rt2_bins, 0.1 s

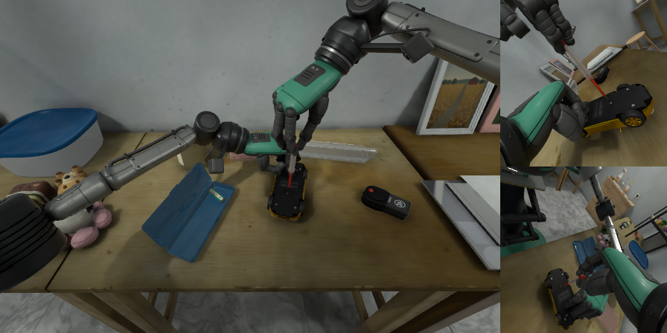R 553 -46 178, -1 2 -100, -51 86 2, 3, tips 15 38 125, 24 55 125, 7 56 125, -10 43 56, -22 42 51. L 614 -48 51, 7 -47 -88, -9 88 -47, 0, tips 21 -44 80, 17 -50 125, 6 -44 74, -10 -40 66, -22 -38 60. Base. Head 5 25. Camera 222 7 418, 74 7 -67, 8 -100 -2

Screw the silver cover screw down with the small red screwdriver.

0 127 129 129 128 128 128 255 128 128 128 128 128 128 128 128 128 128 128 128 128 128 128 128 128 128 128 128 128 255 128 128 128 128 128 128 128 128 128 128 128 128 128 128 128 128 128 128 128 128
